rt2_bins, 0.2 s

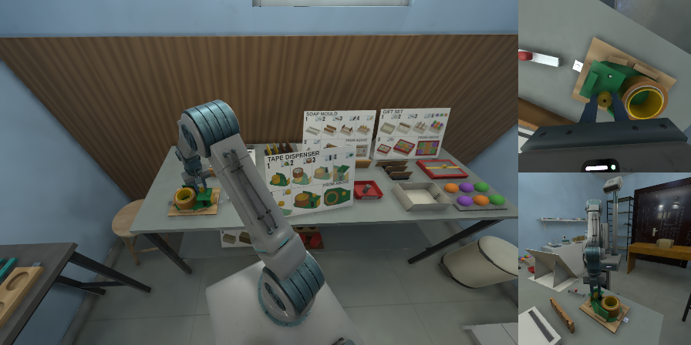R 581 145 87, 0 0 -100, -13 99 0, 25. Base. Head -25 46. Camera -3 116 732, 63 -29 -72, -42 -91 0

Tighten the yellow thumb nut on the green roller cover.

0 128 128 128 128 128 46 254 128 128 128 128 128
